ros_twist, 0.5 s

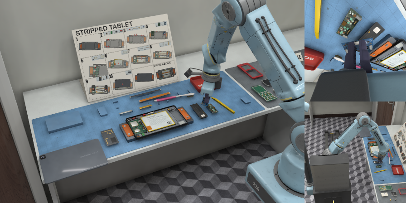R 124 -456 58, 9 5 -99, 64 76 10, 8. Base. Camera 740 480 877, -30 -74 -60, -92 39 -2

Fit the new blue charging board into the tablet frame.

twist: {linear: {x: 0.206, y: -0.005, z: -0.003}, angular: {x: -0.13, y: 0.10, z: 1.11}}
gripper: {position: 0.005}
cmd_vel: {linear: {x: 0.000, y: 0.000}, angular: {z: 0.000}}
